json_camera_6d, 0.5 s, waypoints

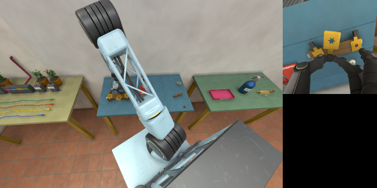R -195 -16 1052, -7 52 85, -97 -25 7, 11, tips 0 -18 175, 30 97 175, 0 16 178, -30 97 175. Camera 926, 0 -60 -80
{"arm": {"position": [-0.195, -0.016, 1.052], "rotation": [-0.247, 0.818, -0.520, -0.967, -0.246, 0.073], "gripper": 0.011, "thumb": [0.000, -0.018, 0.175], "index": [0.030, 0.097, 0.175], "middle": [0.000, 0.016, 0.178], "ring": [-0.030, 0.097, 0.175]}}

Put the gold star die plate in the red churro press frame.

{"arm": {"position": [-0.155, 0.022, 1.019], "rotation": [-0.763, 0.553, -0.334, -0.646, -0.655, 0.392], "gripper": 0.001, "thumb": [0.000, 0.010, 0.160], "index": [0.030, 0.095, 0.176], "middle": [0.000, -0.027, 0.151], "ring": [-0.030, 0.095, 0.176]}}
